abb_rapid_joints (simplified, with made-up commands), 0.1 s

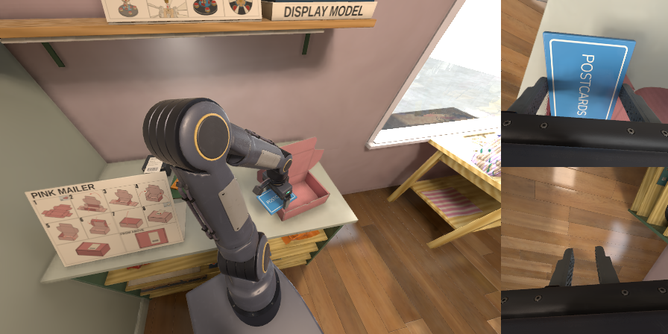R joints -17 10 -13 124 -26 44 21, 368 -218 129, 11 1 -99, 0 100 1, 28. L joints 47 -8 17 131 -18 41 -12, 281 357 133, 13 2 -99, -11 99 0, 96. Torso joints 543. Base. Head 62 46. Camera 9 71 698, 33 61 -72, 88 -47 0
T_ROB_R: MoveAbsJ [-16.8,10.1,-13.5,124.0,-25.8,43.6,21.0], v10, fine, tool0;
T_ROB_R: g_MoveTo 28.4;
T_ROB_L: MoveAbsJ [46.6,-8.3,17.1,130.9,-18.3,41.0,-11.9], v10, fine, tool0;
T_ROB_L: g_MoveTo 96.4;
Set_torso [542.7];
Set_base [0.0,0.0,0.0];
Set_head [61.7,46.0];

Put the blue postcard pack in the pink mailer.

T_ROB_L: MoveAbsJ [43.3,2.9,21.5,120.3,-24.0,43.9,-6.9], v500, fine, tool0;
T_ROB_L: g_MoveTo 94.9;
